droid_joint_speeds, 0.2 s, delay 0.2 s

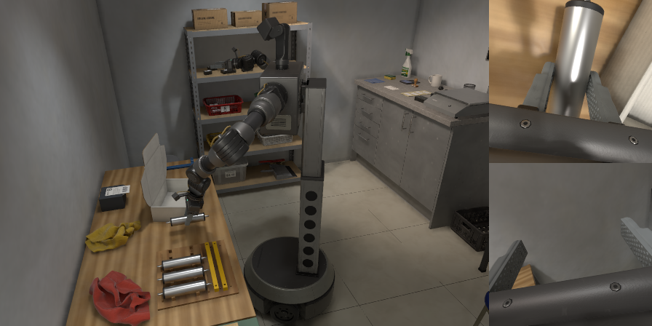R joints 12 70 26 139 -56 -37 -69, 517 -444 534, 100 5 -7, 4 -100 -3, 110. L joints 64 79 -107 110 -30 -25 -47, 407 507 60, 36 0 -93, 40 -90 16, 37. Torso joints 857. Base. Camera -136 1705 964, 20 -87 -45, -98 -20 -4

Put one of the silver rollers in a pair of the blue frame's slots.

[0.00, 0.02, 0.01, 0.02, -0.01, 0.00, 0.03, 0.00, 0.30, -0.37, 0.06, 0.46, -0.63, -0.32, 0.90, 1.00, -0.001, 0.000, 0.000, 0.00]
